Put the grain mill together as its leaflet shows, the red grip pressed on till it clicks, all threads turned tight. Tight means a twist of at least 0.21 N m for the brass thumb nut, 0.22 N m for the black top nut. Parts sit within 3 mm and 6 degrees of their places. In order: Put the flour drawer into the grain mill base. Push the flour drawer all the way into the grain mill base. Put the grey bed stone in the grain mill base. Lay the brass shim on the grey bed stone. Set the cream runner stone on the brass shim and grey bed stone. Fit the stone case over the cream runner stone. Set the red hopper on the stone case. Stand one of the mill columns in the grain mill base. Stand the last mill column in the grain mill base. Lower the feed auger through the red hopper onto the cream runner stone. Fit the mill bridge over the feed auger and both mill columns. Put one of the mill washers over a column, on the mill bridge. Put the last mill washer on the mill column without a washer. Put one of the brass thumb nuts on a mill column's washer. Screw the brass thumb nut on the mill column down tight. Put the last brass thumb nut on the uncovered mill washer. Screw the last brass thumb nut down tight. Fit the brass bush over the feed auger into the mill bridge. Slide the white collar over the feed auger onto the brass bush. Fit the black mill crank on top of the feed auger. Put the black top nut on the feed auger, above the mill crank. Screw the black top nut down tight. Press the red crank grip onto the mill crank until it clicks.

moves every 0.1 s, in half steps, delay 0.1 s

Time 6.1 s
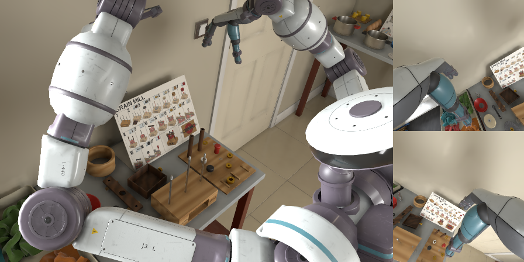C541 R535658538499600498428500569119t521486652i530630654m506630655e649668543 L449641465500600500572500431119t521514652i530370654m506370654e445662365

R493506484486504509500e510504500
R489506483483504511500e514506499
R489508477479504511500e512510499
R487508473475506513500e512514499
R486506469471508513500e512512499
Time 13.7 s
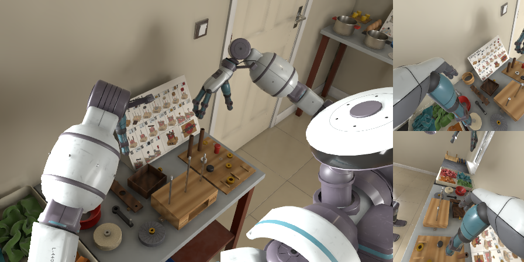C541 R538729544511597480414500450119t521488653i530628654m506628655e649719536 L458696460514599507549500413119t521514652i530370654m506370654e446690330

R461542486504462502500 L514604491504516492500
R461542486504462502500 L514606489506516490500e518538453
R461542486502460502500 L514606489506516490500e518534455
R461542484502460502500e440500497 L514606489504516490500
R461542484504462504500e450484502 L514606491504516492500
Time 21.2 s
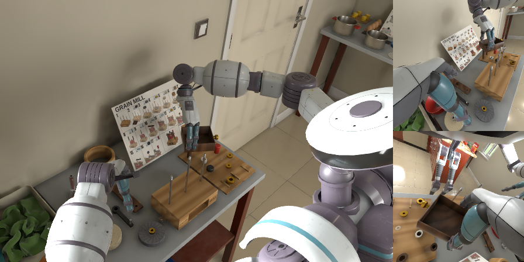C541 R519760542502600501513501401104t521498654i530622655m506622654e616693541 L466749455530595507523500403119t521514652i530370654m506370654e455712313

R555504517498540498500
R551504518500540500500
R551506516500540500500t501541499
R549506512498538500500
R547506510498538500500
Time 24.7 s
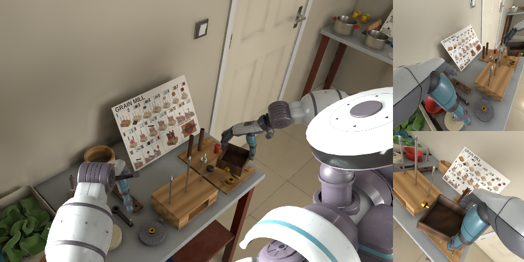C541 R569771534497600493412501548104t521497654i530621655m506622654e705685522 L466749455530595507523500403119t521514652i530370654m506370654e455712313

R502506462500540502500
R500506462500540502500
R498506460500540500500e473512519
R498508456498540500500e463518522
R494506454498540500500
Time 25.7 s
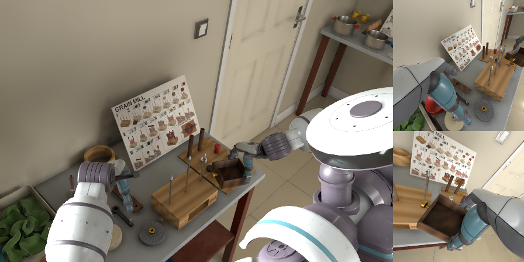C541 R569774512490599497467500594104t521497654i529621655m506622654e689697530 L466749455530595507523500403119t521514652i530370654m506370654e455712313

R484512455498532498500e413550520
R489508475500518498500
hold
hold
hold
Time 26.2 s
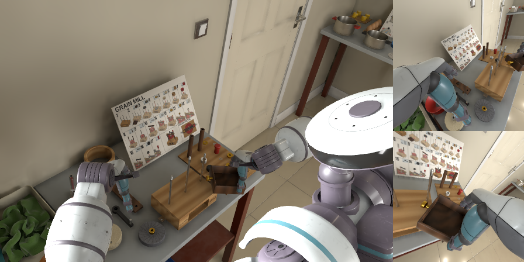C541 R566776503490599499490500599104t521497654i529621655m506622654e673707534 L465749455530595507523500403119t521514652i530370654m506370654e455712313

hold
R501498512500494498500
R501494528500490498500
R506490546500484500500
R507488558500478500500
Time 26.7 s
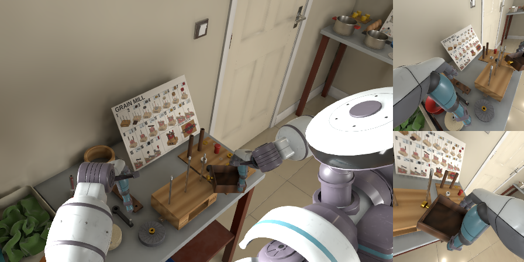C541 R566776506492600498486501599104t521497654i530621655m506622654e676705534 L466749455530595507523500403119t521514652i530370654m506370654e455712313

R507486572500472500500
R504486582500466500500
R502482586500464500500
R498480586500462500500
R496480582500462500500
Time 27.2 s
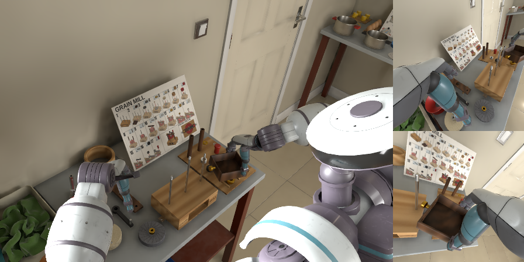C541 R567772524494600496460501592104t521497654i530621655m506622654e692693529 L466749455530595507523500403119t521514652i530370654m506370654e455712313

R492482578500460500500
R487482573500460500500
R483480567500462502500
R481480561502462502500e498484502
R479480557502462500500
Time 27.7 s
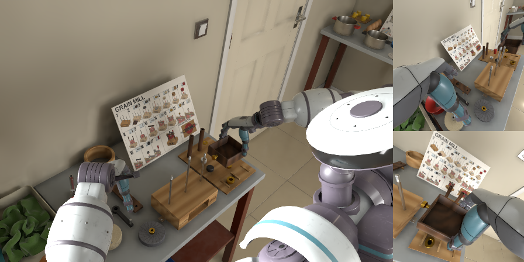C541 R564768544497600494430502572104t521497654i530621655m506622654e698687527 L466749455530595507523500403119t521514652i530370654m506370654e455712313

R472480551502462500500
R468482546500462500500
R466484540502462500500
R464482536502462500500
R459484530502462500500
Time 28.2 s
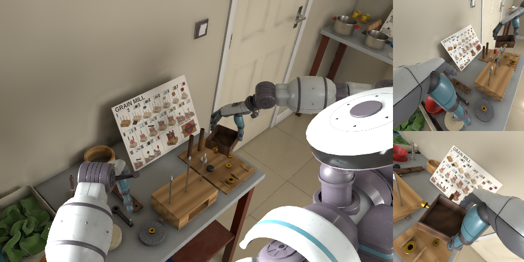C541 R557763557499600495410502543104t521497654i530621655m506622654e692686530 L466749455530595507523500403119t521514652i530370654m506370654e455712313

R457484526502462500500
R453488520502462500500
R449492516502462502500
R444496511502462500500e433506525
R442498505502462500500
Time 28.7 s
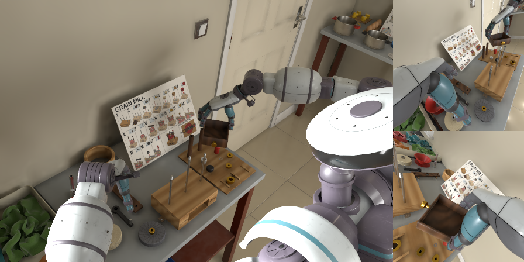C541 R545760563501600497400501509104t521497654i530621655m506622654e679689536 L466749455530595507523500403119t521514652i530370654m506370654e455712313

R438498501502462500500
R438502495502462500500
R433498491502462500500
R429498485502462500500
R425500480502462500500
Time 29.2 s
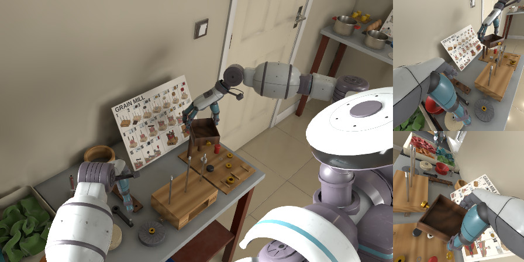C541 R529759562501600499403501474104t521497654i530621655m506622654e660692541 L466749455530595507523500403119t521514652i530370654m506370654e455712313

R423502476502462500500e400512511
R418506470502462500500e400512505
R418512468502462500500e396514501
R428544469502468500500e406526495
R441576473500474500500e417540488
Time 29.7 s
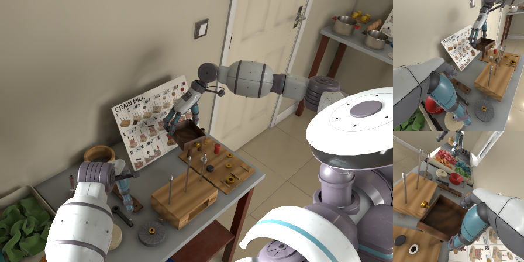C541 R508761555501600501419501442104t521497654i529621655m506622654e634697542 L466749455530595507523500403119t521514652i530370654m506370654e455712313

R455598476500480500500e431548483
R463602482502486502500e443550481
R477598489502492502500e459546482
R492592494e473544485
R502578498e485538489
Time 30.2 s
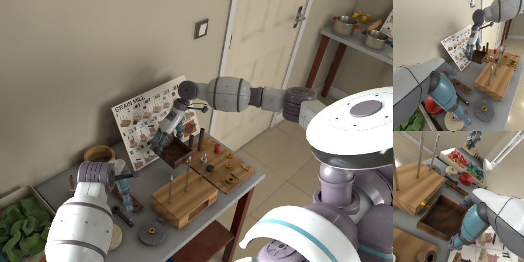C541 R496784550500600502430501429104t521497654i529621655m506622654e616708538 L466749455530595507523500403119t521514652i530370654m506370654e455712313

R502560500e490530490
R500538502e490518492
R500524500
R500510500
hold
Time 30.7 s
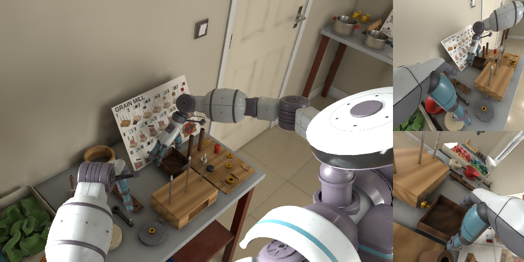C541 R496799550500600502430501429104t521497654i529621655m506622654e613715535 L466749455530595507523500403119t521514652i530370654m506370654e455712313

hold
hold
R500500500
R500504498
R500506498
R500506500
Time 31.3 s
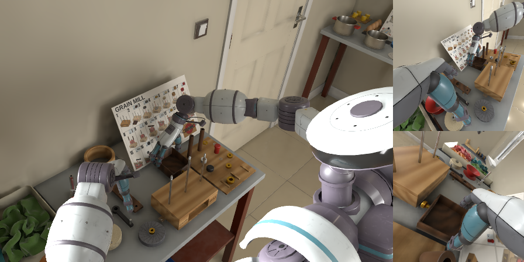C541 R496800549500600502430501429104t521497654i529621655m506622654e614716535 L466749455530595507523500403119t521514652i530370654m506370654e455712313

R500506500500498500500
R500508500
R500500500500500500500
hold
hold
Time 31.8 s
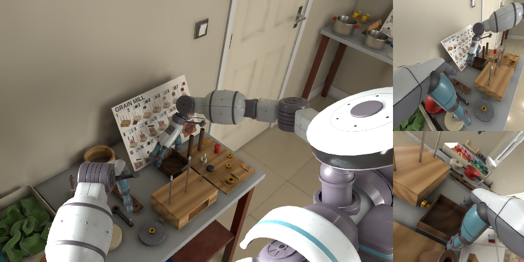C541 R496801550499600501430501429104t521497654i529621655m505622654e613716535 L466749455530595507523500403119t521514652i530370654m506370654e455712313

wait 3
Rt501535501i500475503m501487501
Rt500514502i500490502m500494501
Rt500499500i499500500m499500500
Ri500501500m500501500
Rt500501500
Rt500501501i500500501m500501500
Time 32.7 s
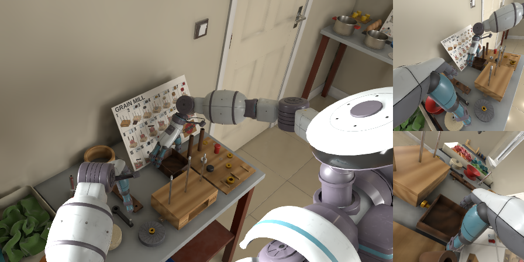C541 R496801550499600502430501429109t521494653i529624655m505623655e613716535 L466749455530595507523500403119t521514652i530370654m506370654e455712313

Rt500499501i500501501m500502500
Rt500496500i500503500m500505500
Rt501496499i500503499m500504500
Rt501496499i500503499
R500498500t500498500i500501500
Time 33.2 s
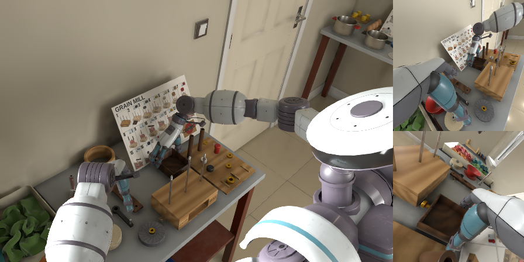C541 R496801550500600502430501429118t521489653i530628654m505628655e613716535 L466749455530595507523500403119t521514652i530370654m506370654e455712313

R500476500
R502448498
R508420492
R517406483e535452522
R525402473498500498500e545448522
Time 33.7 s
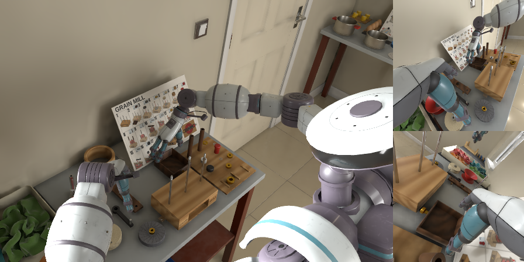C541 R497789548500600502430501429119t521488652i530627654m505628655e616712537 L466749455530595507523500403119t521514652i530370654m506370654e455712313

R532408464e551456518
R538468460e548486508
R538536462496498500500e540514498
R532586466e526536493
R523590477e516540491
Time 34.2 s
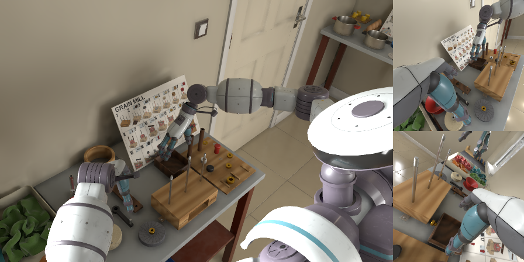C541 R507781539500600501430501428119t521488652i530627654m505628655e629705540 L466749455530595507523500403119t521514652i530370654m506370654e455712312

R513568485e506530492
R506540492
R502516496
hold
hold
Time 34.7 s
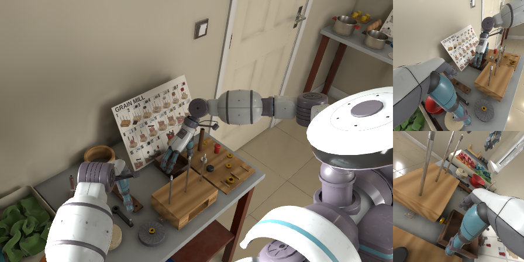C541 R509794536500600500430500428119t521488652i530627654m505628655e631712538 L466749455530595507523500403119t521514652i530370654m506370654e455712313

hold
R502518500
R504534500
R504540500
R500530500
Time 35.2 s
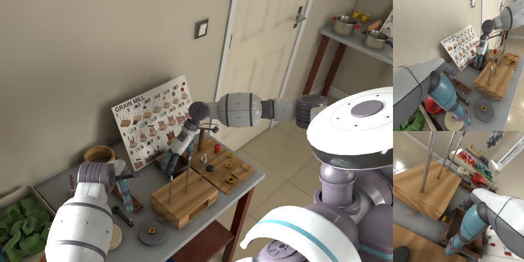C541 R510798536500600500430500428119t521488652i530627654m505628655e631714538 L466749455530595507523500403119t521514652i530370654m506370654e455712313

R500518500
hold
hold
hold
Rt500504501i500499500m500499500
Rt500508501i500496500m500496500
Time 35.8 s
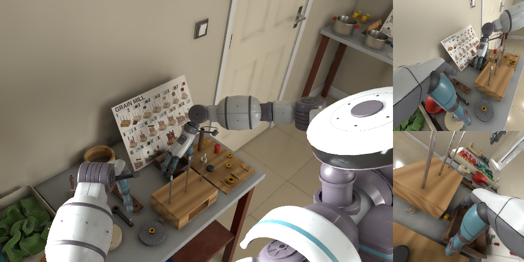C541 R510801536500600500430500428119t521488652i530627654m505628655e630716537 L466749455530595507523500403119t521514652i530370654m506370654e455712313

Rt500502501i500501500m500492500
Rm500490500
Rt500504501m500501500
Rt501520503i500492502m500499500
Rt501536503i500481504m500493500
Rt501546501i499471504m500487500
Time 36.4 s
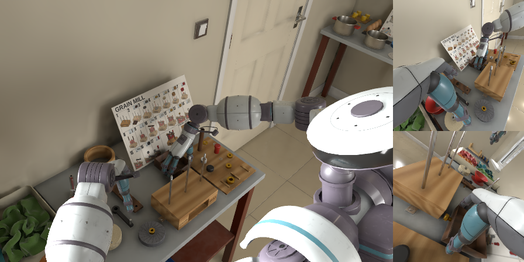C541 R510801536500600500430500428111t521492653i530626655m506622655e630716537 L466749455530595507523500403119t521514652i530370654m506370654e455712313

hold
hold
R500504500t502544501
R500492500
R500478500
R500454502e505470512
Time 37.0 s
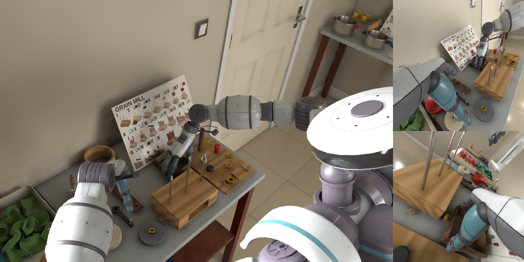C541 R510800536500600499430499428107t520494653i529623655m505620655e630716537 L466749455530595507523500403119t521514652i530370654m506370654e455712313

R500436502
R502418498
R510408494500498500500
R530402491e543454512
R547406482e561454509
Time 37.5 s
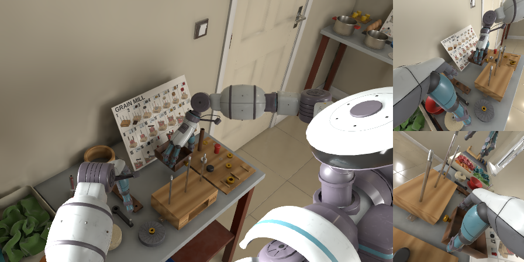C541 R510783536500600501431500428106t520494653i529621656m505619655e634707540 L466749455530595507523500403119t521514652i530370654m506370654e455712313

R557408475500500502500t504545501i500477503e570454507
R559410473e570456503
R559410471500500500500e568458501
R554410467500500500500e564460497
R552410465500498500500e560462495
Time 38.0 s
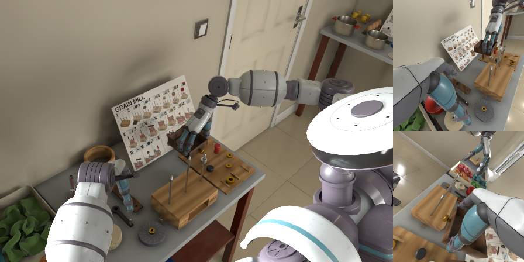C541 R525758530499600502431500428106t520494653i530621656m506619655e652695542 L466749455530595507523500403119t521514652i530370654m506370654e455712313

R552410463500498502500e558464493
R560432449500498502500e564472489
R567456435e569478485
R568476423502500502500e571480481
R564494413502498502500
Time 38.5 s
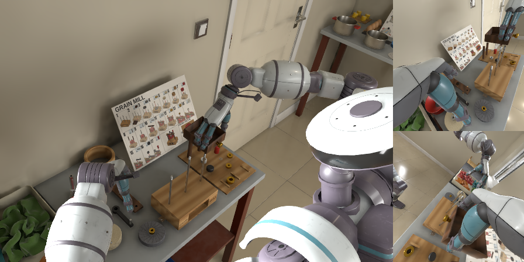C541 R540739518497600503432500427106t521494653i530621656m506619655e669687539 L466749455530595507523500403119t521514652i530370654m506370654e455712313

R553506403502498502500
R541518402500498502500
R530540408500498504500
R518562417
R510578423500498502500e496522498
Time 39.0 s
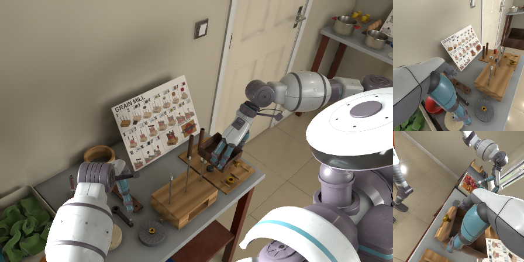C541 R554742494494600506432501426106t521494653i530621656m506619655e682686535 L466749455530595507523500403119t521514652i530370654m506370654e455712313

R505582428e486526503
R501584428502500502500t505545501i499477503e478530505
R499586428502500502500
R492580426502498504500
R491582428
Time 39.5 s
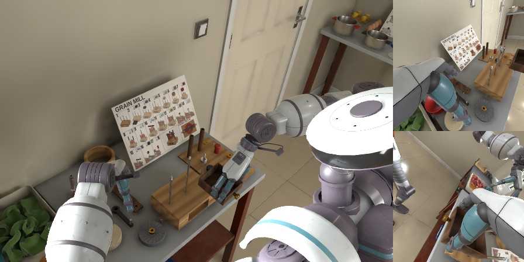C541 R555764475493599508433501426106t522494653i530621656m506619655e677694536 L466749455530595507523500403119t521514652i530370654m506370654e455712313

R491586434
R491588446
R494588468502500502500
R497586488
R500572500t502545501e494526492
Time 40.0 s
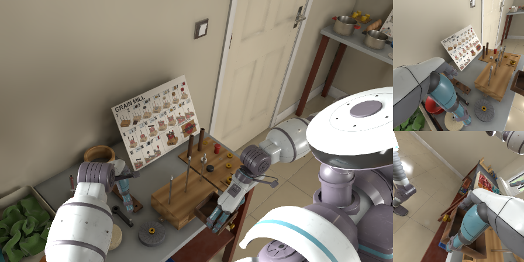C541 R553787460492599508433501426106t522494653i529621656m506619655e667710535 L466749455530595507523500403119t521514652i530370654m506370654e455712313

R502556502
R500536502
R502522500
hold
R500502500
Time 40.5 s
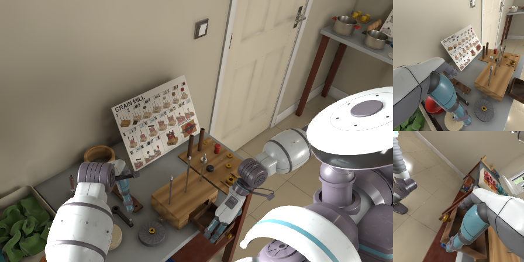C541 R553800460492599508433501426106t522494653i529621656m506619655e666715533 L466749455530595507523500403119t521514652i530370654m506370654e455712313

R500500500
hold
hold
R498498504496498502500t501545501
R496498508492498504500
R494498510492500504500
